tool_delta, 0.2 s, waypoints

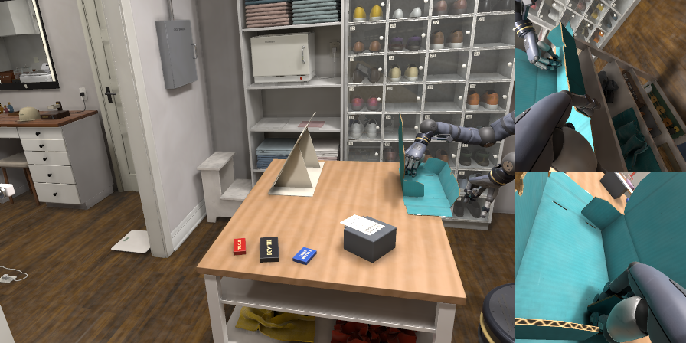R 642 665 1584, -17 98 -2, -65 -13 -75, 0, tips 13 40 123, 21 51 126, 5 52 123, -13 53 121, -26 54 109. L 709 641 1194, -35 94 -1, -10 -5 -99, 96, tips 15 12 123, 24 -106 124, 7 -106 125, -10 -40 66, -21 -39 60. Base. Camera 1523, -3 36 93, 100 7 0

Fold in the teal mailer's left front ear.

R501495524501504501500t506527488i499485492m500494498r501498500l499497499 L501478509500500500500t500501500i500500500m500500500r500500500l500500500 B500500500
